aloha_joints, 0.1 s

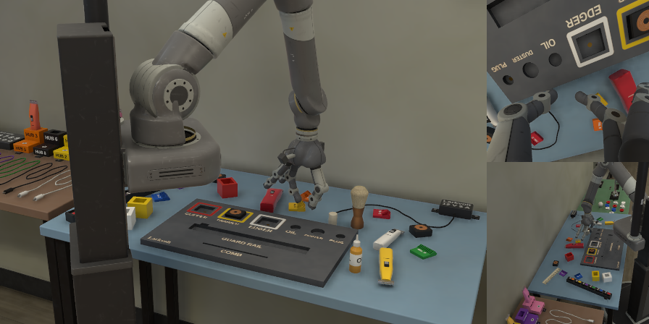R joints -18 42 9 119 -24 23 -77, 467 199 76, 0 0 -100, -39 92 0, 32, tips 0 -31 176, 30 122 160, 0 24 177, -30 123 158. Torso joints 864. Base. Camera -130 -1240 732, 26 90 -33, 96 -28 0
[-0.314, 0.739, 0.159, 2.076, -0.420, 0.406, -1.345, 0.21, 0.000, -0.031, 0.176, 0.030, 0.122, 0.160, 0.000, 0.024, 0.177, -0.030, 0.123, 0.158, 0.864, 0.000, 0.000, 0.000]

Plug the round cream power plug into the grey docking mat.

[-0.275, 0.756, 0.163, 2.032, -0.420, 0.439, -1.368, 0.22, 0.000, -0.029, 0.177, 0.030, 0.125, 0.157, 0.000, 0.027, 0.178, -0.030, 0.124, 0.157, 0.864, 0.000, 0.000, 0.000]
